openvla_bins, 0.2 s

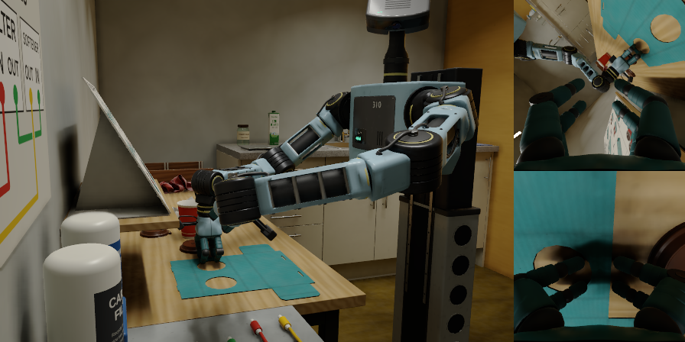R -132 249 1182, -1 99 14, -29 -14 95, 32, tips 19 -24 110, 19 24 110, -19 24 109, -19 -24 110. L -40 69 898, -5 10 99, -69 71 -10, 40, tips 19 28 131, 19 -28 131, -19 -28 131, -19 28 131. Base. Camera 415, 1 -99 -15

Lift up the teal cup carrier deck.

128 128 128 128 128 128 57 128 130 127 128 125 127 128 125 127 128 130 127 128 128 127 128 128 128 91 128 128 128 128 128 128 128 128 128 128 128 128 128 128 128
